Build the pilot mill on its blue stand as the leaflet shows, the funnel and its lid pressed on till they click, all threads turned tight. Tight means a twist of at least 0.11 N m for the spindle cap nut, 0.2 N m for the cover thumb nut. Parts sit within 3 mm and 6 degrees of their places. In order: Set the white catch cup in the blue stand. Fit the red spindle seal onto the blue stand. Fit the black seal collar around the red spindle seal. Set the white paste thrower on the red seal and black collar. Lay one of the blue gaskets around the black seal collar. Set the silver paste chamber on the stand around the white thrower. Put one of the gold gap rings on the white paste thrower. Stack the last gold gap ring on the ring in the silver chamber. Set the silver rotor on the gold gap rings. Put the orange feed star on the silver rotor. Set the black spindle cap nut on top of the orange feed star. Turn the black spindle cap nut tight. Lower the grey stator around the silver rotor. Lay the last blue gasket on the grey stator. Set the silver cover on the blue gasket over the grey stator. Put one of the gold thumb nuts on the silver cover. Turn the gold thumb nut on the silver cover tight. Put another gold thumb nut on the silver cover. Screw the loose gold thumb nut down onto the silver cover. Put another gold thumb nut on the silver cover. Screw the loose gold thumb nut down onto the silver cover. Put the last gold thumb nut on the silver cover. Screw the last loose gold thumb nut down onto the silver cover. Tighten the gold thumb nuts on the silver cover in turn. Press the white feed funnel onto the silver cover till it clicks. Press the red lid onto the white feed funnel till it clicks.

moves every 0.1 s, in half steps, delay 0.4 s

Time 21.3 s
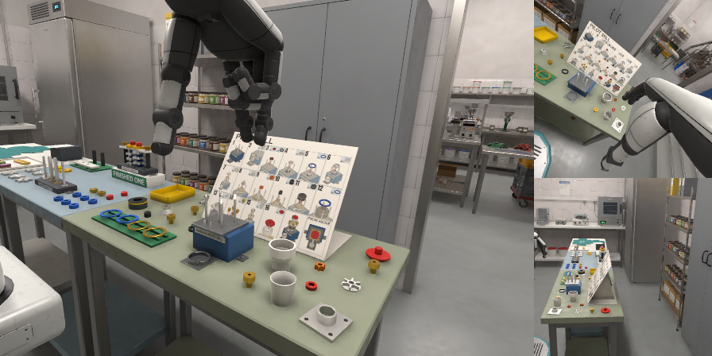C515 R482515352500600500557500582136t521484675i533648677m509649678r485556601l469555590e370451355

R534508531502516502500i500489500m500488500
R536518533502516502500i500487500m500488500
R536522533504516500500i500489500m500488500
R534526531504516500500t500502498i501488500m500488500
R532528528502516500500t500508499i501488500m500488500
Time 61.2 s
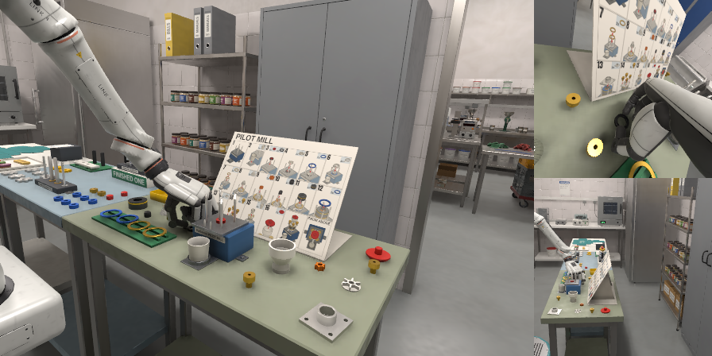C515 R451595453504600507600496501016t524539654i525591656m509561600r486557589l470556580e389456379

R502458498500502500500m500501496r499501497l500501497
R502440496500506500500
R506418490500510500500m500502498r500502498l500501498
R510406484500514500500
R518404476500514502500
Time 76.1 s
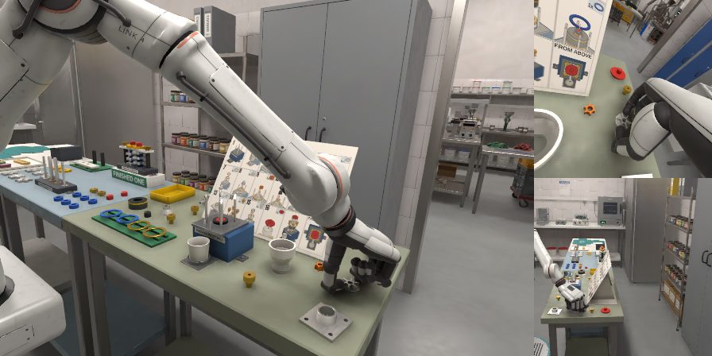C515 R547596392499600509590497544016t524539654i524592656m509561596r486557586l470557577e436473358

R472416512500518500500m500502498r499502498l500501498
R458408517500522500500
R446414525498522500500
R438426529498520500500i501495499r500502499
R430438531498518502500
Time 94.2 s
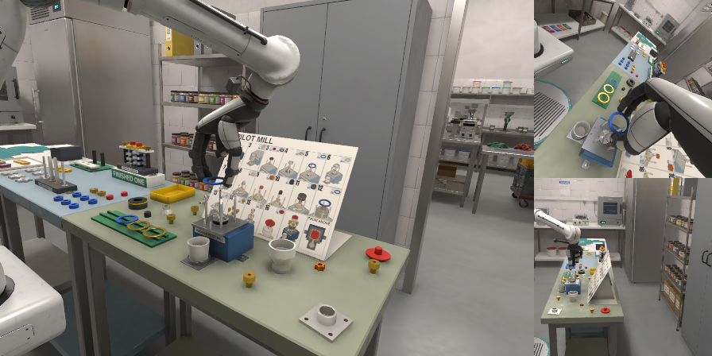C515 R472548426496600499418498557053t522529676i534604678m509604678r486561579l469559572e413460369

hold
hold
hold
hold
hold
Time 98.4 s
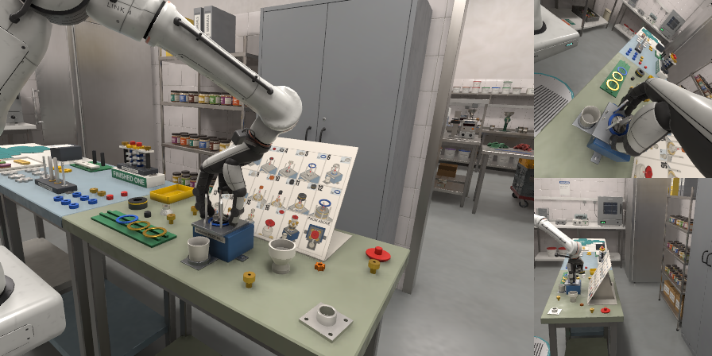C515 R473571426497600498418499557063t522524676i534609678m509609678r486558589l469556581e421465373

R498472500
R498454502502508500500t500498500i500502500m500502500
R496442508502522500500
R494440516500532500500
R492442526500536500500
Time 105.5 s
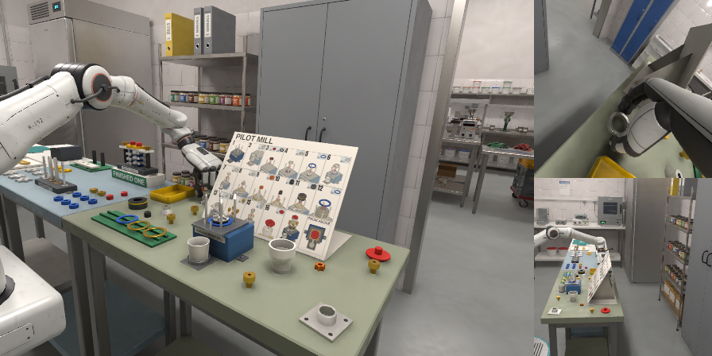C515 R451590521502600502592499461067t522522676i534611678m509611678r486557593l470556584e395500430

hold
Rt500505500i500495500m500495500
Rt500504500i500495500m500495500
Rt500504500i500495500m500495500
Rt500499500i500495500m501500500
Rt500508499i499498499m500498499r500500499l500500499
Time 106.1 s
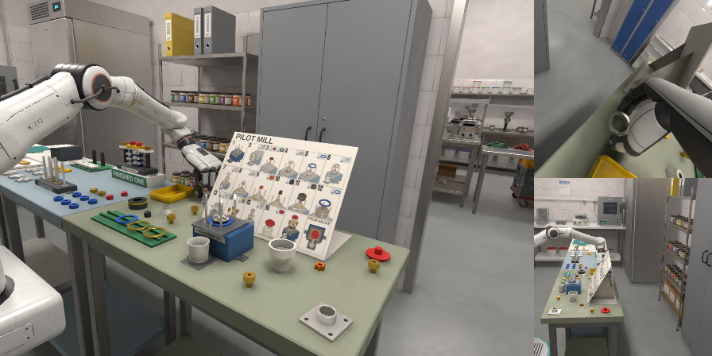C515 R451590521502600502592499461060t521525676i534606678m509607678r486557593l470556584e395500430

Rt501517497i499494499m500494498r500500496l500500496
Rt502525495i499491498m499490497l501501496
Rt502523496r500500496l501501496
Rt502523496i499489498m500489497r500500496l501501497
Rr500500496l500501497
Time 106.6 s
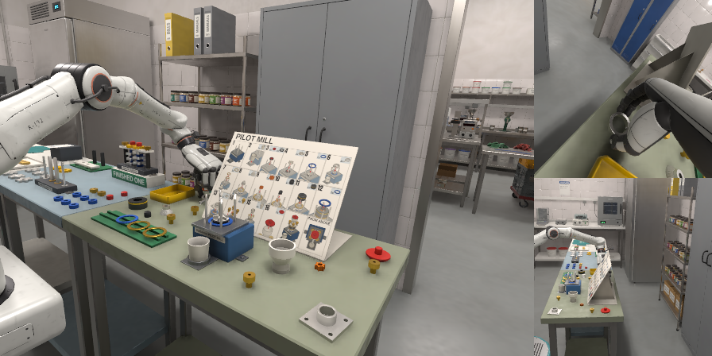C515 R451590521501600502592500461054t521526677i534602678m509603677r486557593l470556584e395500430

Rr499501496l500501497
Rr499501496l500501497
R502498496
R500490496r500501497l500501497
R498480492
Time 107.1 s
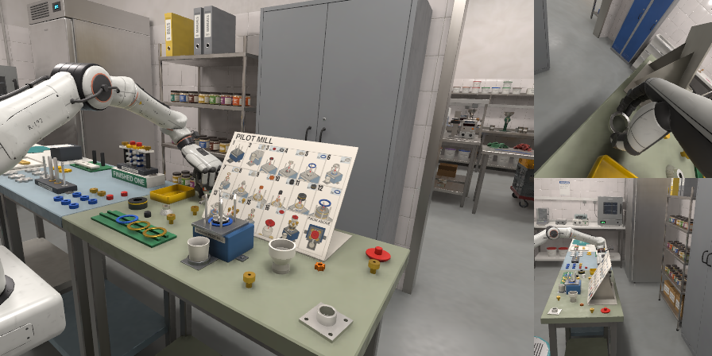C515 R451590521501600502592500461052t522529676i534601678m509602677r486557586l470557577e395500430

R488468476r500502498l500501498
R477464458500502500500
R463454437500504500500
R457448421500506500500r499502499
R459442413500506500500
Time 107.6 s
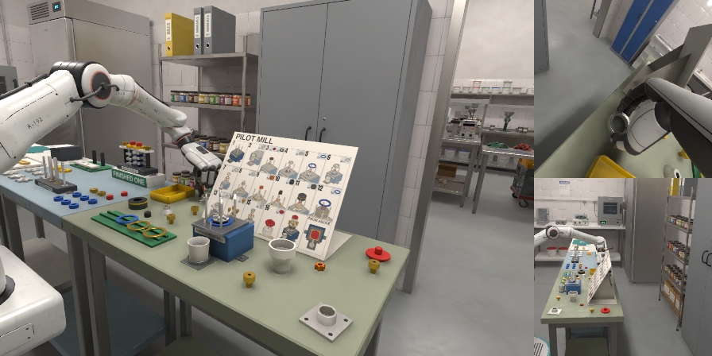C515 R451588520502600502592499461052t522529676i534601678m509602677r486558581l469559573e395499430

R463444409498506500500
R471444408496506502500
R477444408496506502500
R487442406496506502500
R497442402498506500500
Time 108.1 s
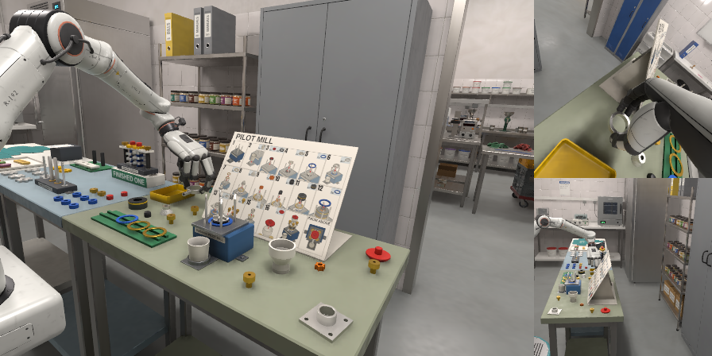C515 R440575501502600504590499457052t522529676i534601678m509602677r485561580l469560572e390478415

R509444402498506500500
R519446402496508502500
R531450406496508502500
R541454409496506500500
R553456409498506500500
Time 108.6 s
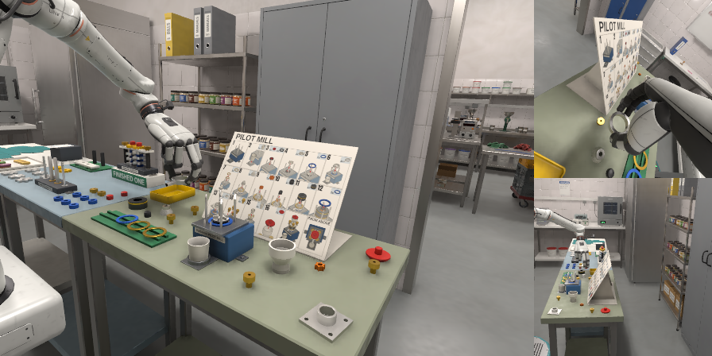C515 R437561475503600504588499453052t522529676i534601678m509602677r485561580l469560572e385461392

R561460413498506500500
R569466417496506500500
R573472419496506498500
R579482423498506498500
R581490427498506498500
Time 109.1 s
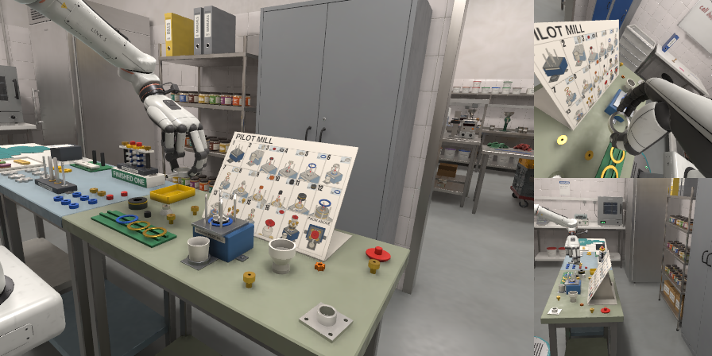C515 R447548451502600503585500448052t522529676i534601678m509602677r485561580l469560572e383453370

R571506439498506498500
R557520453
R536528473
R520528486
R508518494
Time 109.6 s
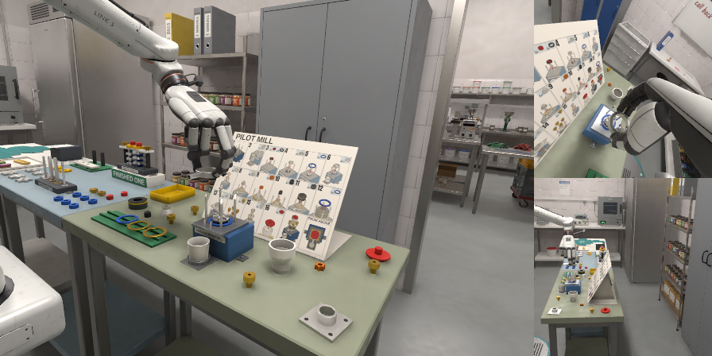C515 R467544430501600502583500444052t522529676i534601678m509602677r485561580l469560572e382451360

hold
hold
hold
hold
hold
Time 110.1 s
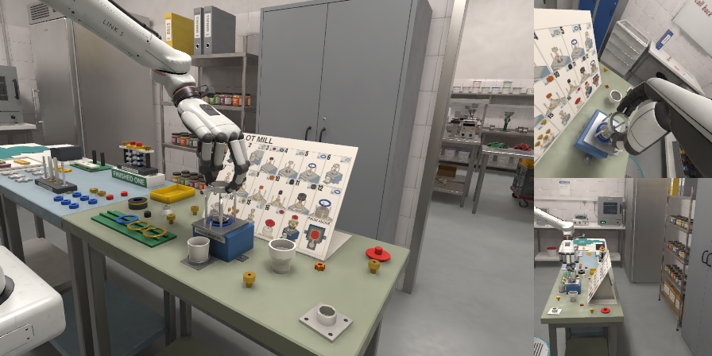C515 R474551425502600502582500443052t522529676i534601678m509602677r485561580l469560572e384452361

hold
hold
hold
R500500500
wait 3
R498504498
R498510498
R500516498
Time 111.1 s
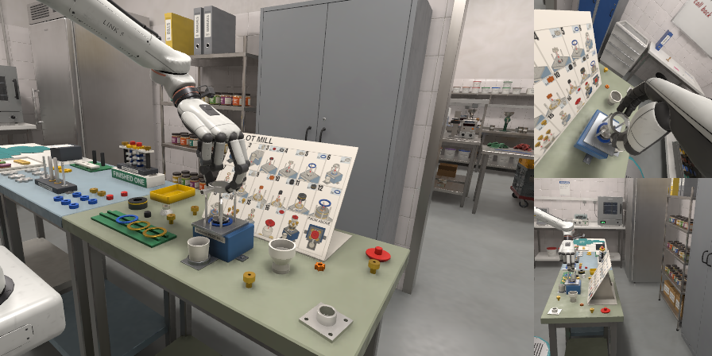C515 R474551425502600502582499443052t522529676i534601678m509602677r485561580l469560572e384452361

R500522498
R500532498
R500538500
R498542498
R498544498
R500542498
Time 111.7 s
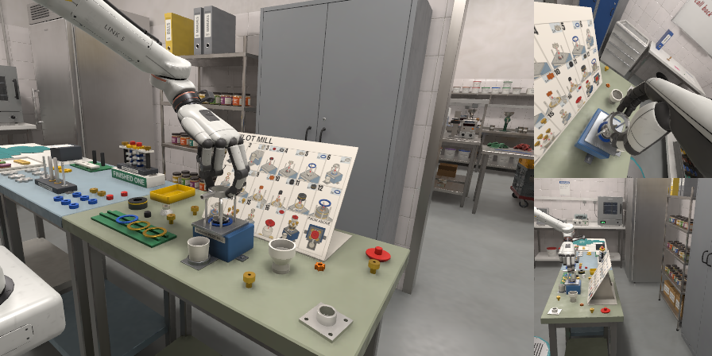C515 R474554425502600502582499443052t522529676i534601678m509602677r485561580l469560572e385452362

R500538498
R498528498
R498518498
hold
R500502498
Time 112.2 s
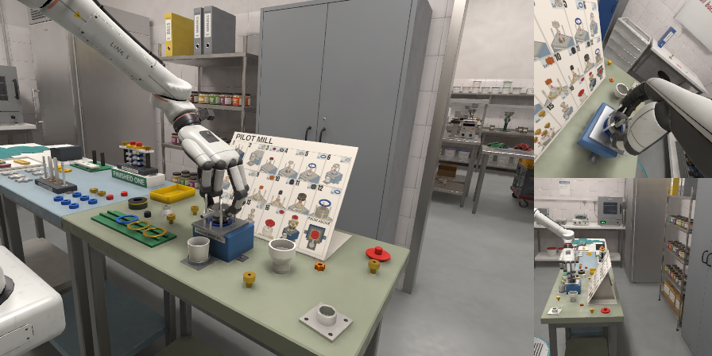C515 R474566425502600502582499443052t522529676i534601678m509602677r485561580l469560572e388453367

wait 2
R500500498
Rt502517497i499491498m499492498
Rt500506499i499497499m500497499
Rt500499500i500501500m500501500
Rt500499500i500501500
R498498498t500499500i500502500m500502500
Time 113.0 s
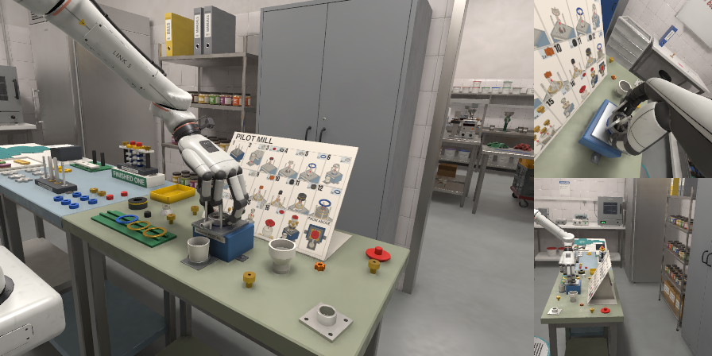C515 R474571425502600502582499443052t522528676i534601678m509602677r485561580l469560572e389453368

Rt500498500i500502500m500502500
Rt500496500i500506500m500505500r500499502l500499502
Rt500497500r500500505l500500504
Rt500499500r500499506l500498505
Ri499501500r500499504l502497508
Rr501496506
Rr500497506l501498504
Rl500500503
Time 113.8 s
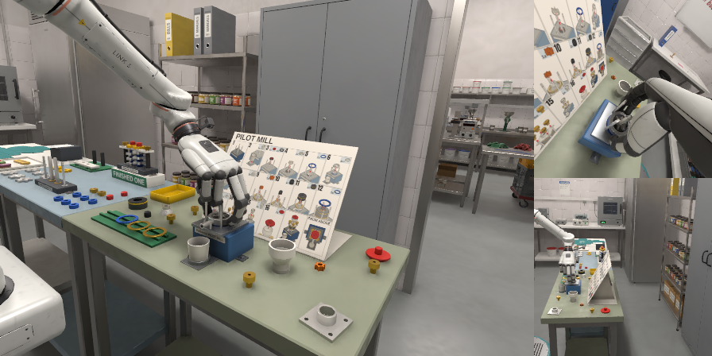C515 R474571425502600502582499443064t521523676i534609678m509609678r485560583l468559575e389453368

Rr500500503
R500500500r500501502
R500496500t500499500i500501500m500502500l501500501
R500482498
R500464498500494500500
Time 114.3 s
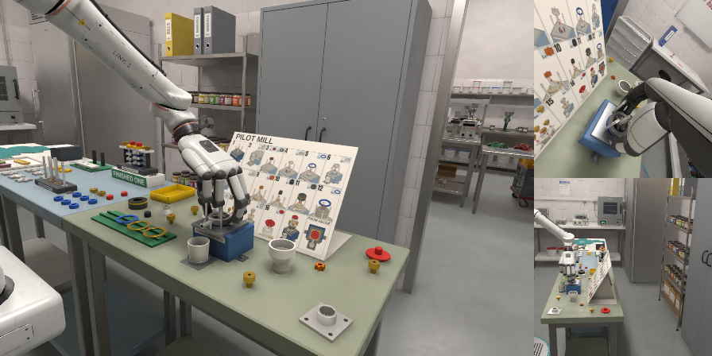C515 R474571425502600502582499443064t521523676i533609678m509609678r486557592l469556584e389453368

R498450498500482500500
R498442498500470500500
R498440498500466500500
R498440500500464500500
R496440500500464500500
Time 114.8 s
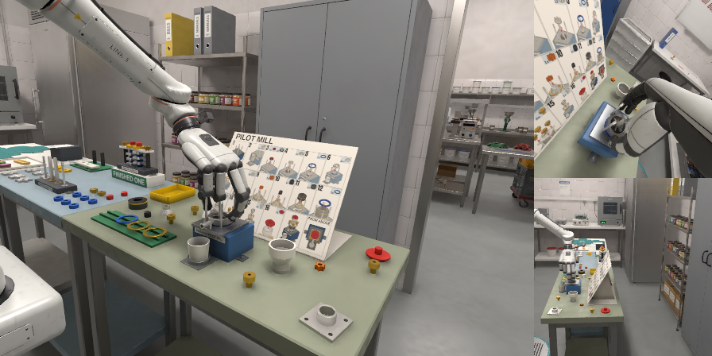C515 R474566425502600502584499446066t521523676i533610678m509611678r486557593l470556585e388453366

R494440500500464500500
R492442500500464500500
R492442500500464500500
R490440500500464500500
R486440502500464500500
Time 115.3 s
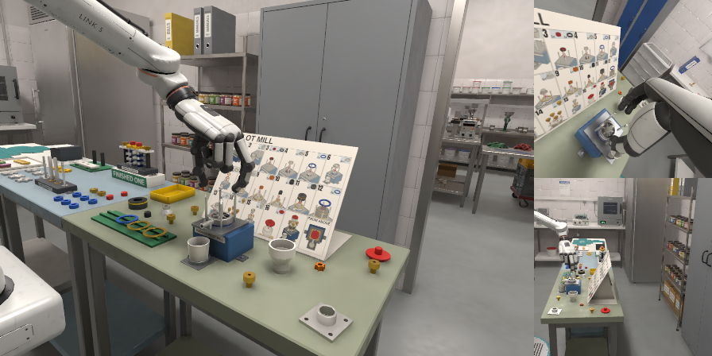C515 R473549425501600502597499477066t521523676i533610678m509611678r486557593l470556585e378451353

R480444504500464500500
R474450506500464500500
R466464507500468500500
R458476511500468500500
R454496513500466500500
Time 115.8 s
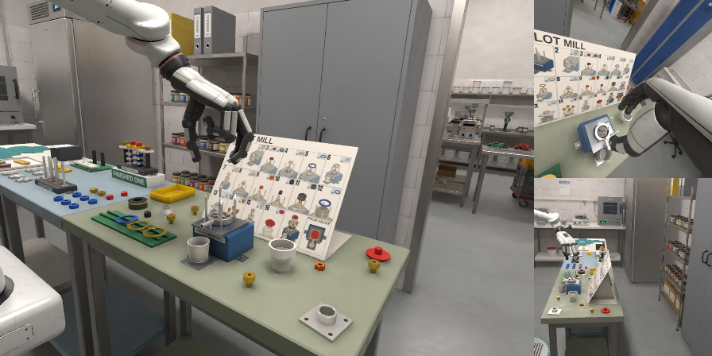C515 R470533426501600502599499512066t521523676i533610678m509611678r486557593l470556585e368452343

R450514513500464502500
R452528511500464502500
R454536511502464502500
R458540511502464502500
R460544509500464502500
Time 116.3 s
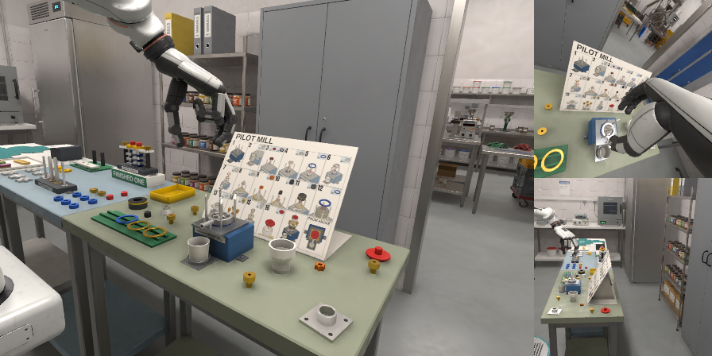C515 R459527429501600501590499544066t521523676i533610678m509611678r486557593l470556585e361454335

R464546507500466502500
R466548507502466502500
R468550508502464502500
R468552510500464502500
R470552508500464502500
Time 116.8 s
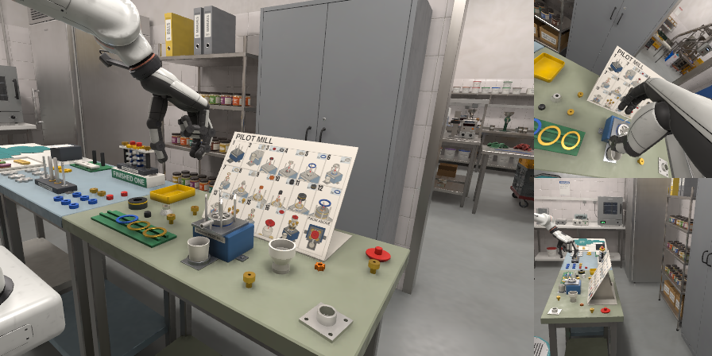C515 R447537432501600501569499572066t521523676i533610678m509611678r486557593l470556585e357456331

R470552508500464502500
R470554506502464502500
R472554506502464502500
R474556506500464502500
R476558506500464502500
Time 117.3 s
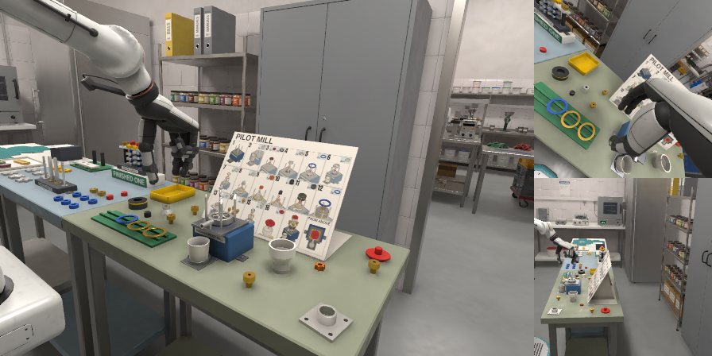C515 R438551435501600500540499591066t521523676i533610678m509611678r486557593l470556585e358455334

R478560504500468504500
R480560504500474504500
R488552502500486502500
R492540500
R496522498
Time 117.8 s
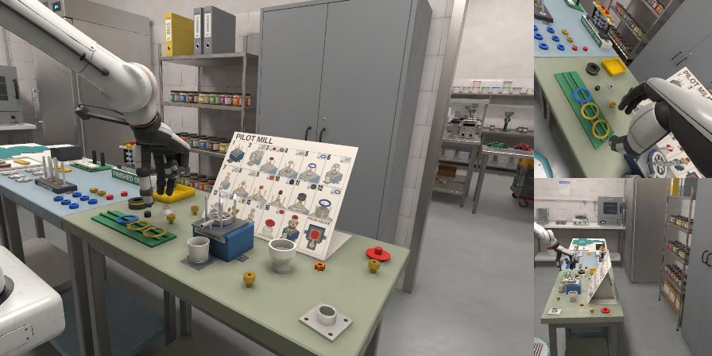C515 R431565437501600501507499600066t521523676i533610678m509611678r486557593l470556585e365453341

hold
hold
hold
R500500500
hold
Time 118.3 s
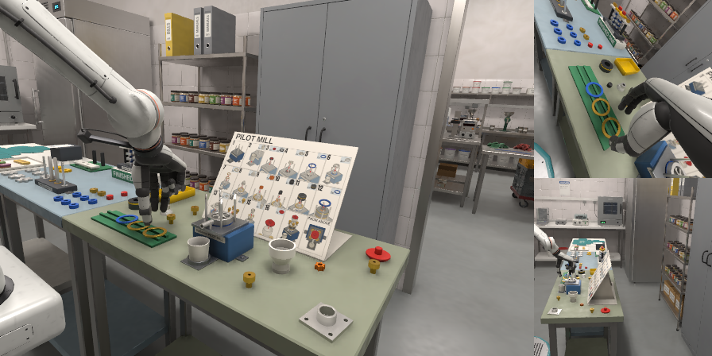C515 R429576437500600500498500600066t521523676i533610678m509611678r486557593l470556585e373451348

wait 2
R500516498
R500534498
R500548498
R500548500
R500538498
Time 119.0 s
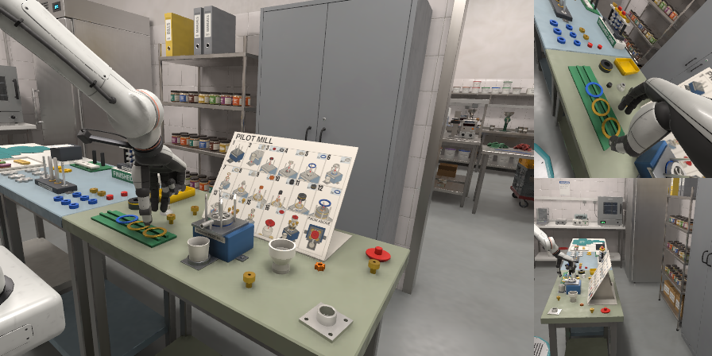C515 R429576438500600501498499600066t521523676i533610678m509611678r486557593l470556585e373451348

R500522498
R500508498
hold
hold
Rt500503500i500498500m500498500
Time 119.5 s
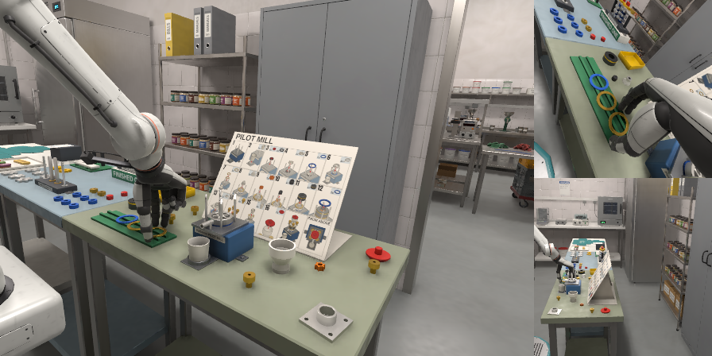C515 R429587437499600500498500600066t521523676i533610678m509611678r486557593l470556585e380451355

R500500500t500505500i500495500m500495500
Rt500505500
Rt500504500i500496500m500496500
Rt500504500i500496500m500496500
Rt500504500i500501500m500496500
Rt500499500i500501500m500496500
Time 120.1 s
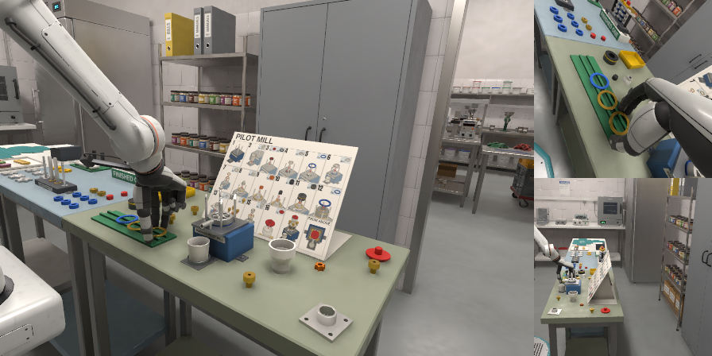C515 R429588437499600501498499600060t521525676i533607678m509608678r486557593l470556585e381451355

Rt500503500i500498500m500499500l500500499
Rt500507499i500496499m500498499r500500496l500500496
Rt500508499i500496500l501500496
Rt500508499i500496500m500497499r500500496l501501496
Rm500496499r500500496l501501496
Rr500501496
Rr500501496l501501497
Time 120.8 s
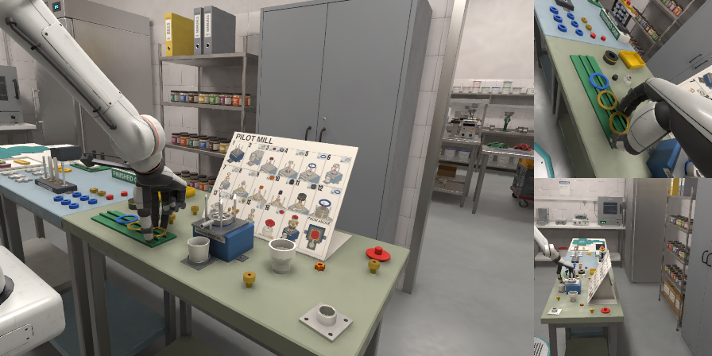C515 R429588437500600500498500600054t522528677i533604678m509604678r486557591l469556582e381451355

Rr500501496l500501497
R498498498
R500488498r499501496l500501497
R500476500502496500500
R504456500502486500500
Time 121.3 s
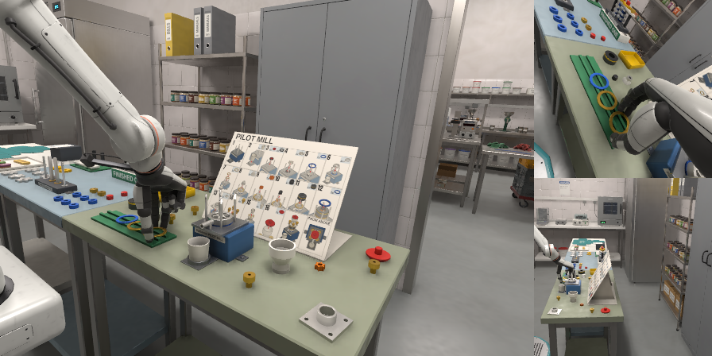C515 R429588437499600501498499600054t522529677i534604678m509604678r486558585l470558577e381451355

R508440498500476500500r500502498l500501499
R518424494498470500500
R530418490498464500500
R544420487498462500500
R554426485498462502500
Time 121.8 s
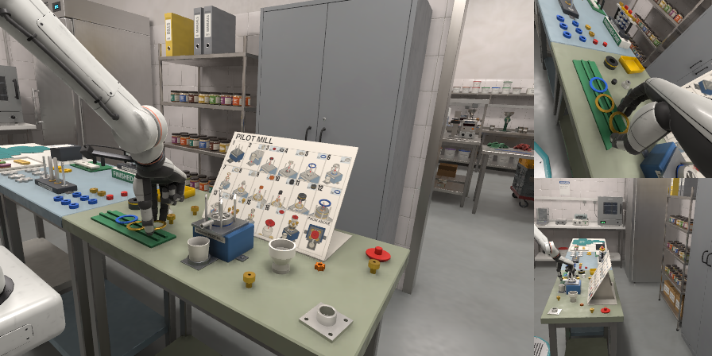C515 R429581438500600502491498600053t521529677i534604678m509604678r486559581l469559573e378451353

R564434483498462502500
R572444481498462502500
R578452479498462502500
R580458479498462502500
R582468479496462502500
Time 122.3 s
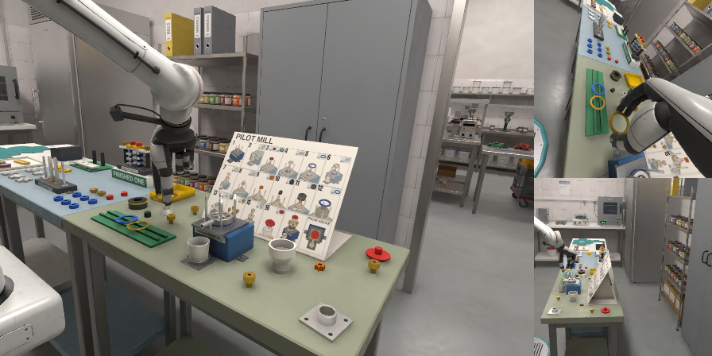C515 R439560435500600502458498591053t521529677i534604678m509604678r486560579l469560573e380451354

R584476477496464502500
R578492479498468500500
R568504483498474500500
R544518489498484500500
R524524492
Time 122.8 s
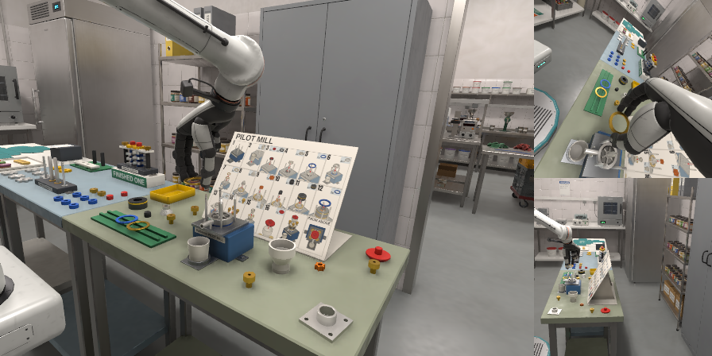C515 R460548429499600502428498569053t521529677i534604678m509604678r486560579l469560573e398454363

R508516496
R502504498
hold
hold
hold
